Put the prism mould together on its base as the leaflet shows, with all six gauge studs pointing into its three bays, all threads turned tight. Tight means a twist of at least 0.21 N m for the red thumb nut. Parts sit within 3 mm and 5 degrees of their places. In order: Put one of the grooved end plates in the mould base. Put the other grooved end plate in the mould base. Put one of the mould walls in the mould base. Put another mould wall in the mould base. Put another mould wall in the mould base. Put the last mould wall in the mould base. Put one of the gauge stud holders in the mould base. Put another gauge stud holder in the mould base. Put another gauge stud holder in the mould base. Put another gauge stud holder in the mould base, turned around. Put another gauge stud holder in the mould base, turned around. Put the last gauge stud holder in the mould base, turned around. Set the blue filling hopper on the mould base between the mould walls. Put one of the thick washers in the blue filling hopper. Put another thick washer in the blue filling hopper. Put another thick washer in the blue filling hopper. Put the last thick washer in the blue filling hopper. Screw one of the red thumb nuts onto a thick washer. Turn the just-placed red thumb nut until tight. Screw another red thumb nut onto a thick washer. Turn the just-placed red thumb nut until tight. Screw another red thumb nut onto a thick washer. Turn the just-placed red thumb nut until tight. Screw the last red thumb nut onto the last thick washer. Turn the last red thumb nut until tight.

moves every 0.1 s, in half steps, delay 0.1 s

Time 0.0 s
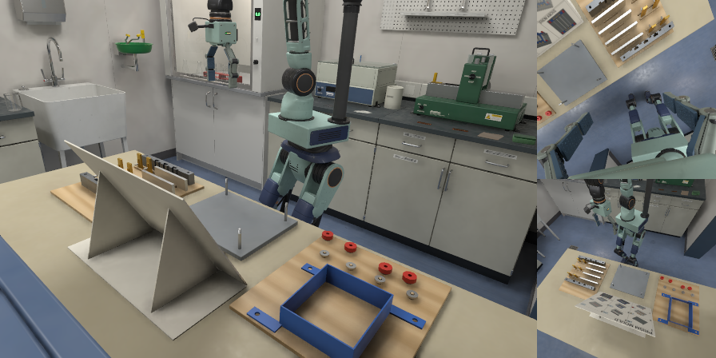C522 R458539540500600500444500583138e514456608

hold
R500494500
R500480500e500482500
R500464500e500464500
R500454500e500456500
R500456500e500458500
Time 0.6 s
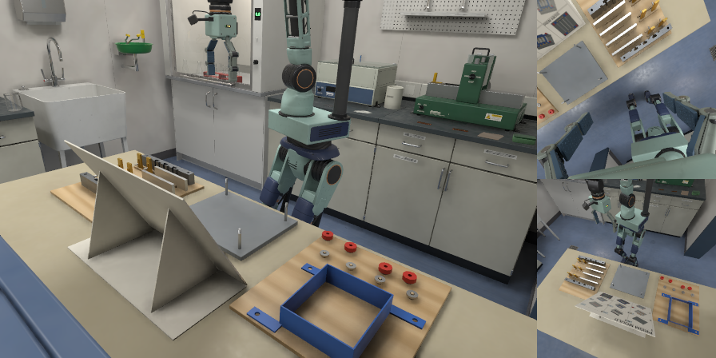C522 R458532541500600500444500583138e514450608

R500460500e500458500
R500474500e499466498
hold
hold
hold
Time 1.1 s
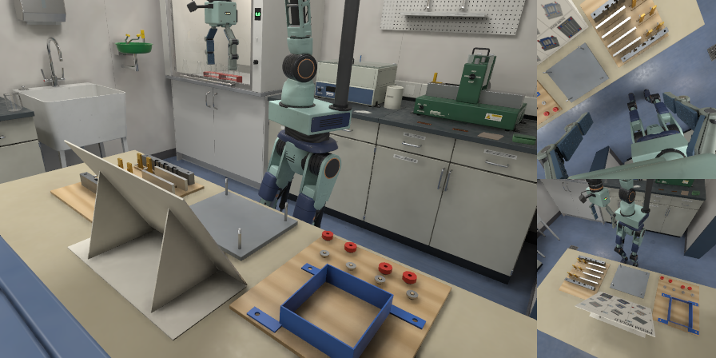C522 R458526541500600500444500583138e514443608

hold
hold
B502500503
B512499514
B527499531
B541499547
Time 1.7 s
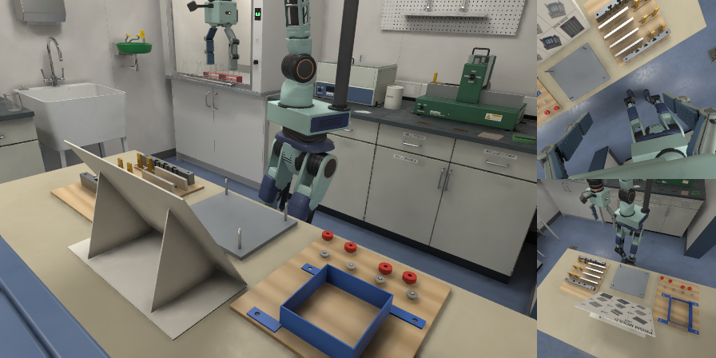C522 R458525535499600499440500580138e510443604

B550499558
B554499562
B551499559
B543499549
B530499535
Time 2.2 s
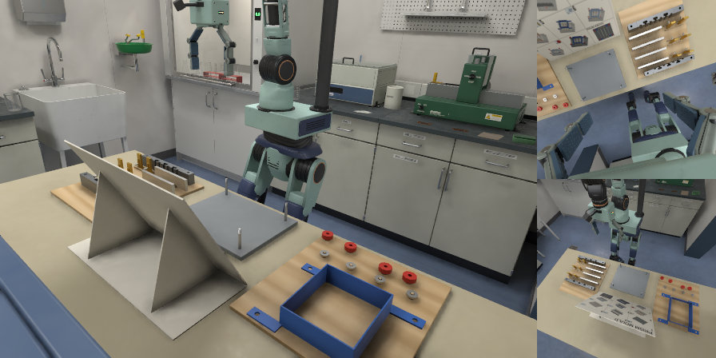C522 R456526502500600500423500564138e492443584

B514500517
hold
hold
hold
hold
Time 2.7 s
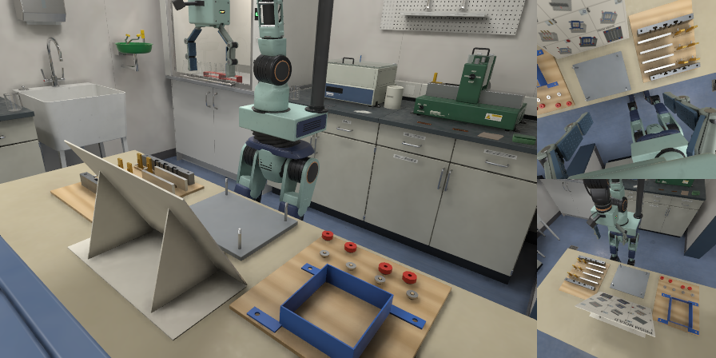C522 R457526501500600500422500563138e491443581

hold
hold
R489516510500510500460
R476534523500522500460
R460556539500536500460
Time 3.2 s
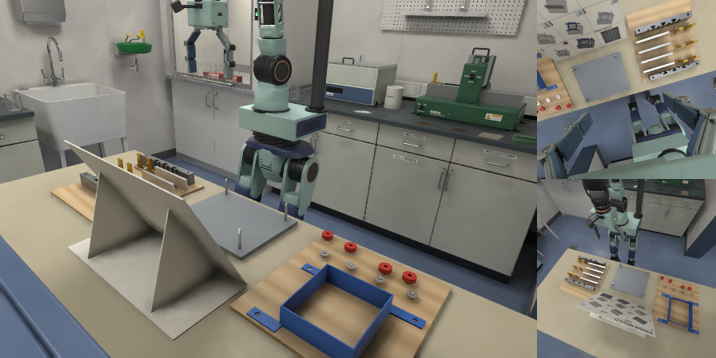C522 R454529503500600500428500569132e490443581

R447572550500548500460
R439582557500556500460
R435588562500558500460
R435590562500560500460
R436590562501558502460
